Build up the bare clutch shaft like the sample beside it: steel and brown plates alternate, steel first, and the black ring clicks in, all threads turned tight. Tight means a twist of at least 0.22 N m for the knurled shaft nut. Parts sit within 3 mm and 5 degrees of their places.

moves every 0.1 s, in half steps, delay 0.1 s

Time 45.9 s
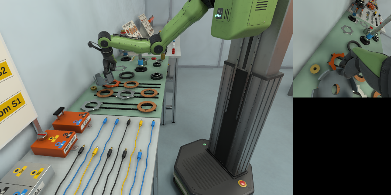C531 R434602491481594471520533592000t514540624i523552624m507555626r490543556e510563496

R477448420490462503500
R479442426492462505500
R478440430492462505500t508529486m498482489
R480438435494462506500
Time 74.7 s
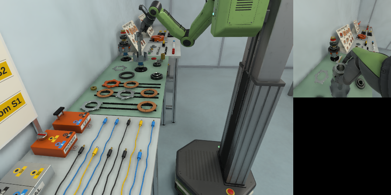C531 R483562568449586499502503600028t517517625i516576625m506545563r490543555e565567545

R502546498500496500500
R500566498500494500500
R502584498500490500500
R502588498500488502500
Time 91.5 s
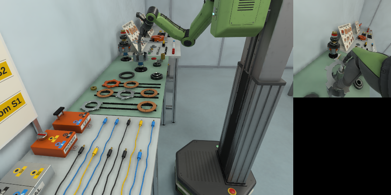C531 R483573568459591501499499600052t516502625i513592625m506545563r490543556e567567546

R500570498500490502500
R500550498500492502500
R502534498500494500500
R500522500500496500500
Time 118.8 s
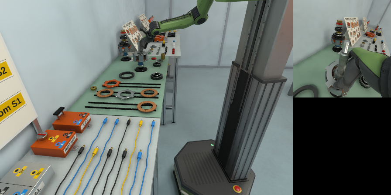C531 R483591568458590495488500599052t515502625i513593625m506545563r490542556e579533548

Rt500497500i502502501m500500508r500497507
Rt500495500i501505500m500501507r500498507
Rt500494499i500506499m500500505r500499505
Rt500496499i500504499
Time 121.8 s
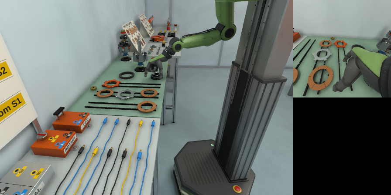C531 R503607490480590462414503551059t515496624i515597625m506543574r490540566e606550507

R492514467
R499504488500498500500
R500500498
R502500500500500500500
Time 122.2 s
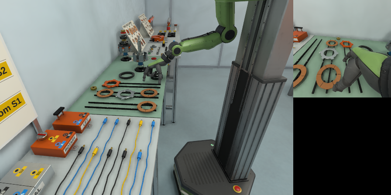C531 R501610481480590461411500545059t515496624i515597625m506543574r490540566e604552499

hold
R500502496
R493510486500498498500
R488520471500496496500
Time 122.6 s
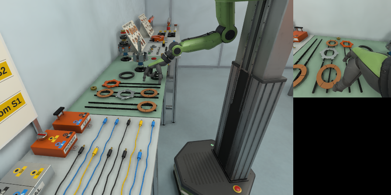C531 R501611481480590461411500545059t515496624i515597625m506543574r490540566e604552498

R483532461500494496500
R481540457500492496500
R484538465500494500500
R491530477
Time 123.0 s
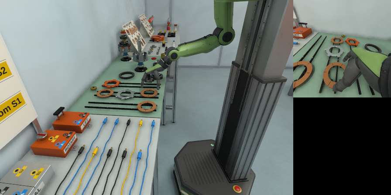C531 R498617474484591461409502541059t515496624i515597625m506543574r490540566e599553492

R497520490500498504500
R498514494500500504500
hold
hold
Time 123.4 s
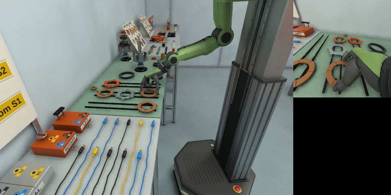C531 R497621471483590460408500540059t515496624i515597625m506543574r490540566e596554490

R500502498500500500500t500501501
hold
Rt500507500i500496500
Rt500512500i500488500
Ri500488500
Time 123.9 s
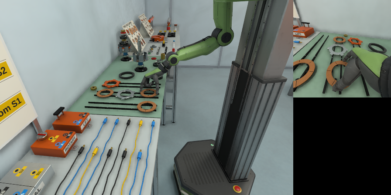C531 R497621471482590460408500540058t515497625i515596625m506543574r490540566e596554490

Ri500492501
Rt500524500i501476500m500500497r500501498
Rt502540495i503460495r500500497
Rt503546493i504454492m500500497
Rm500500497r500500497
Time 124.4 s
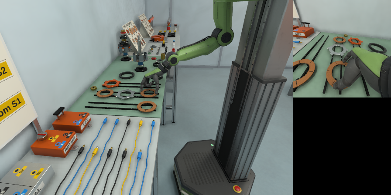C531 R497621471482590460408500540052t515501624i515592625m506544572r490541564e596554489

Rm500500497r500500497
Rt502546492m500500497
Rm500500497r500501497
R500500502
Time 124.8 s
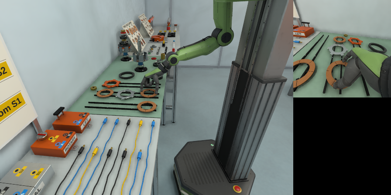C531 R497621471483590460408500540051t516502625i517592626m506544569r490540561e596554489

R500486502500500496500m500500497r500501497
R500468504503500490500
R499442514503500486500m500500497r500501498
R502424530503504484500
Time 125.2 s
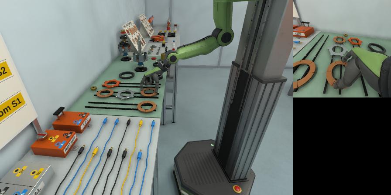C531 R497619471486591460408503540051t514502625i517592626m506544565r490541557e597554490

R505416552505510486500
R505420572507514488500m500501499r500501499
R505428584507520490500
R504432590506524494500
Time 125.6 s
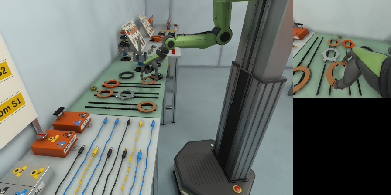C531 R498605479492592463411510544051t514502625i517592626m506544563r490542556e597553498

R504436594508526499500
R502438596508528501500
R498438596508528505500
R496438594507530509500
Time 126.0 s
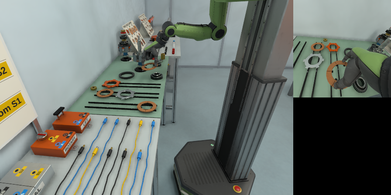C531 R499589500488595470421510561052t514502625i517592626m506545563r490543556e596550516

R494436594507530510500
R490434592507530514500
R486432589505528516500
R484430587505528520500
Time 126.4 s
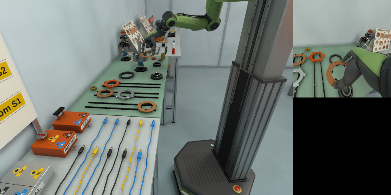C531 R497576519476594478436501577052t514502625i517592626m506545563r490543556e594539538

R480428585503528522500
R477430583500528524500
R473434578498526526500
R471442574496524524500
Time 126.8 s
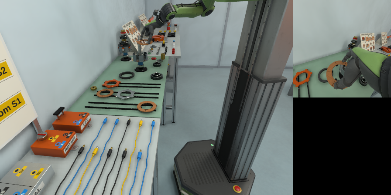C531 R493562537458590486453491588052t514502625i517592626m506545563r490543556e589519560

R471456572494522524500
R471470572493522522500
R477490577489520517500
R483508581489520513500
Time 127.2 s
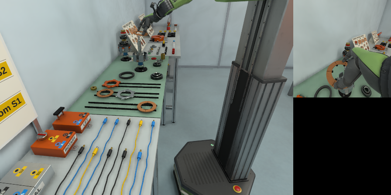C531 R486553552442581491469488594052t514502625i517592626m506545563r490543556e580495572

R489516571491518507500
R499518554492514505500
R502510528
hold
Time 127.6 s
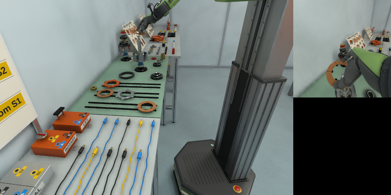C531 R483555567435576493481493598051t514502625i517592626m506545563r490543556e573481575

R502500500
hold
hold
R504514500494498500500
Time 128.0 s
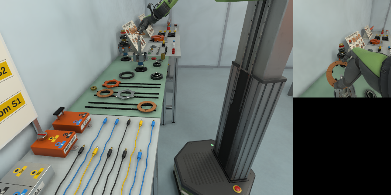C531 R484555568435576493482493598051t514502625i517592626m506545563r490543556e571479575

R504528502488496499500
R504530504
R502530500500500498500
R500544496504502494500
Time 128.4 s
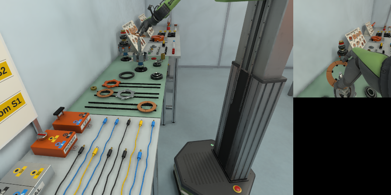C531 R484559568436576488480498598051t514502625i517592626m506545563r490543556e575483575

R496562494505502490500
R492576495503500486500
R490584495503496482500
R492582497503492482500
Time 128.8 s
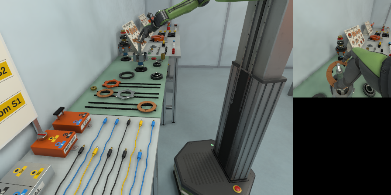C531 R484572568441580491481497598051t514502625i517592626m506545563r490543556e586512565

R496572500503492486500
R500554502501492490500
R500536502500494494500
R500524502500494496500
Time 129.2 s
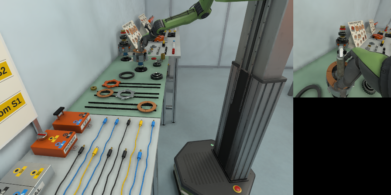C531 R483587567450586489476498597051t514502625i517592626m506545563r490543556e585527554

R498516500500496498500t504544493i502455492
R500510500t503534497i501465497m500500502r500499502
Rt502512501i499487501m500499507r500499505
Rt501497500i498503500m500500508r500498509
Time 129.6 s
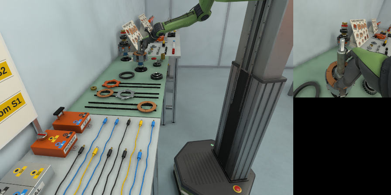C531 R483592568452587488473498596052t514502625i517592626m506545563r490543556e585529552

Rt501495500i498505500m500501507r500498508
Rt501494499i499506499m500500506r500499505
Ri500503499r500499502
Rt500495499r500500501
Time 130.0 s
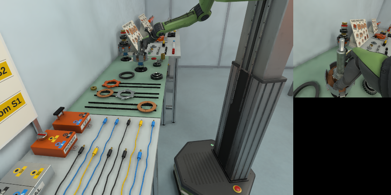C531 R483591568452587488473498596056t515500625i515596626m506545572r490540565e585529552

Rt500495499
hold
Rt499494499
R502496498
R512480501502502500500t499493499
R528460506502504502500t500496499
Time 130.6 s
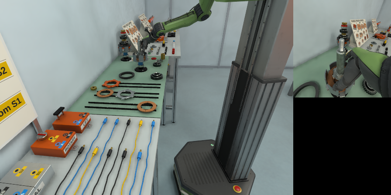C531 R484591568451587488473498596060t515496624i515597625m506544574r490540566e585529553

R545448513502504502500t500502500
R559450520502506502500
R554462528502516500500t500503501
R542478535502526500500
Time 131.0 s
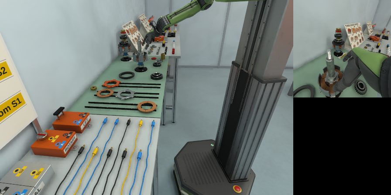C531 R493581571450586492477496597060t515496624i515597625m506544574r490540566e589514563

R527490542504534500500
R519492549506538500500
R513492553508538503500
R508490555508538503500
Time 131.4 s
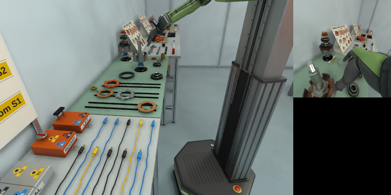C531 R499578581449586507501493600059t515497625i515597625m506544574r490540566e589508567

R506490557508538503500
R502488558508540503500
R500486560508540503500
R496484562506538504500
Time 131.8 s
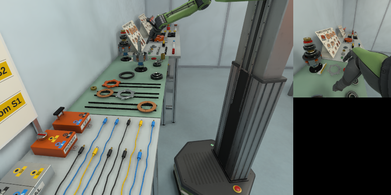C531 R500577593452584525529488595058t515497625i515597625m506544574r490540566e586514564

R494482564506538504500
R492480568504538504500
R487480569502538504500
R485478571500538506500
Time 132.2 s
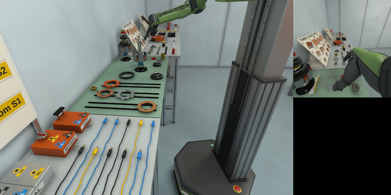C531 R499574605457582538551487585058t515497625i515597625m506544574r490540566e577519561

R483476569495538508500
R486476565493536508500
R491482550494528506500
R496486536494520504500
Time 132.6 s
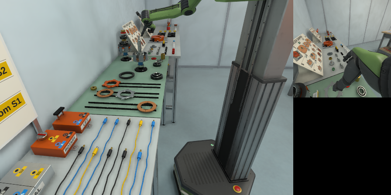C531 R495569622466581547574492567058t515497625i515597625m506544574r490540566e563520557

R499492516
hold
R502498500
R502498500
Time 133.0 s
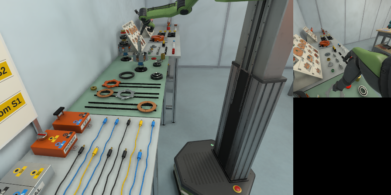C531 R495568625468582547578495563058t515497625i515597625m506544574r490540566e557519556

hold
R500506500
R500516500e500516500
R500530498e500532500
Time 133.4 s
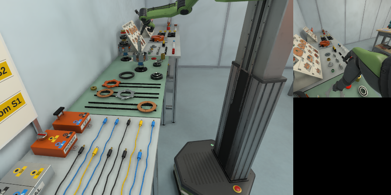C531 R495568625468582547578495563058t515497625i515597625m506544574r490540566e557519556

R500540498e500544500
R500550500e498546498
R500558500e498550498
R500554500e498550498
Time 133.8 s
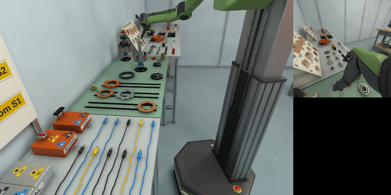C531 R495578625468582547578495563058t515497625i515597625m506544574r490540566e558527556

R498548500e498548498
R498548500e498546500
R498550500e500548498
R500548498e500546500
